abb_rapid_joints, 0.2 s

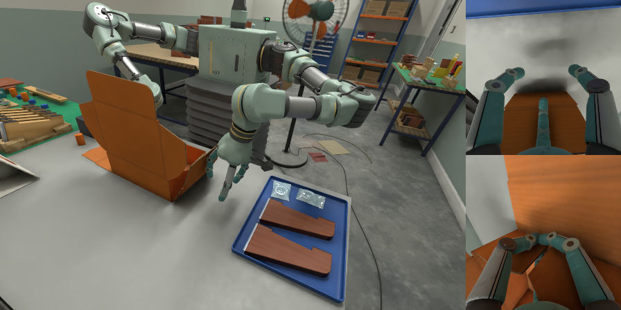R joints 105 20 -140 120 -160 65 137, 517 -120 12, 55 4 -83, -73 50 -46, 4, tips 0 -13 147, 4 -4 142, -10 -3 145. L joints 77 52 -76 101 -122 101 47, 504 250 85, 6 -22 -97, 87 49 -6, 78, tips 0 55 152, 38 -22 152, -36 -21 152. Torso joints 258. Base. Camera 917 475 476, -75 -37 -55, -49 87 8
T_ROB_R: MoveAbsJ [104.7,20.3,-139.6,119.8,-160.2,65.1,136.8], vmax, fine, tool0;
T_ROB_R: g_MoveTo 3.6;
T_ROB_R: Set_thumb [0.0,-12.9,146.6];
T_ROB_R: Set_index [4.4,-4.3,142.5];
T_ROB_R: Set_middle [-10.0,-3.1,144.9];
T_ROB_L: MoveAbsJ [77.0,52.0,-75.9,101.4,-122.1,100.6,47.0], vmax, fine, tool0;
T_ROB_L: g_MoveTo 78.0;
T_ROB_L: Set_thumb [0.0,55.2,152.0];
T_ROB_L: Set_index [38.3,-21.8,152.4];
T_ROB_L: Set_middle [-36.2,-20.6,152.4];
Set_torso [257.8];
Set_base [0.0,0.0,0.0];

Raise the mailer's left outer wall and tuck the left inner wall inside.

T_ROB_R: MoveAbsJ [102.0,20.2,-140.4,118.4,-163.8,65.7,138.0], vmax, fine, tool0;
T_ROB_R: g_MoveTo 0.0;
T_ROB_R: Set_thumb [0.0,0.9,140.3];
T_ROB_R: Set_index [-8.9,-4.8,136.4];
T_ROB_R: Set_middle [10.9,-6.5,135.0];
T_ROB_L: MoveAbsJ [76.8,53.1,-75.1,100.3,-120.4,100.2,45.1], vmax, fine, tool0;
T_ROB_L: g_MoveTo 84.7;
T_ROB_L: Set_thumb [0.0,57.4,149.3];
T_ROB_L: Set_index [42.7,-24.9,149.4];
T_ROB_L: Set_middle [-42.5,-24.7,148.8];
